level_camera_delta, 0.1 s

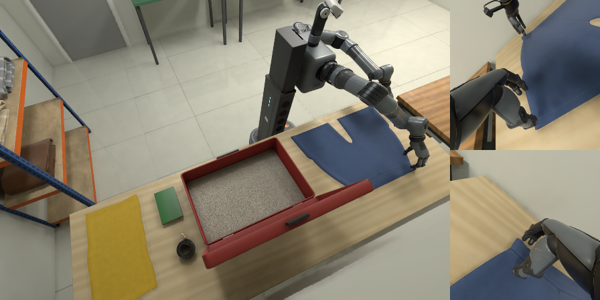R 986 1115 614, -1 100 0, 39 0 -92, 60, tips 17 9 124, 27 85 125, 6 85 125, -16 85 121. L 950 1123 1012, 0 100 0, -40 0 92, 60, tips 17 -8 124, 27 -85 125, 6 -85 125, -16 -85 121. Base. Camera 1172, -3 85 53, 100 4 0

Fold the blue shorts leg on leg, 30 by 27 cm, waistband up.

R501521498500500500501t500499500i500500500m500500500r500500500 L500515500500500500501t500500500i500500500m500501500r500500500 B500500500
